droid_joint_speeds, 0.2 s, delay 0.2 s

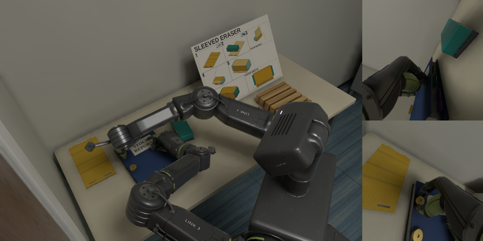R joints 103 2 -104 57 -108 93 -79, 622 -54 846, 0 0 -100, 67 -74 -1, 20, tips 13 28 124, 24 64 125, 7 63 124, -9 40 59, -22 40 53. L joints 103 -3 -112 104 -161 81 -97, 509 -130 840, 70 12 -70, -61 59 -52, 0, tips 12 -46 122, 21 -51 126, 4 -51 127, -12 -47 122, -28 -85 109. Torso joints 231. Base. Camera 60 478 1748, 34 -61 -72, -90 -42 -7

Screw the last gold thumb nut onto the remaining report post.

[-0.10, 0.62, 0.20, 0.47, 0.14, -1.11, -1.88, 0.75, 0.009, 0.019, 0.000, 0.000, -0.009, 0.000, 0.000, 0.001, 0.005, 0.000, 0.000, 0.029, 0.004, -0.005, 0.030, 0.00, 0.00, 0.00, 0.00, 0.00, 0.00, 0.00, 1.00, 0.000, 0.000, 0.000, 0.000, 0.000, 0.000, 0.000, 0.000, 0.000, 0.000, 0.000, 0.000, 0.000, 0.000, 0.000, 0.000, 0.000, 0.000, 0.00]
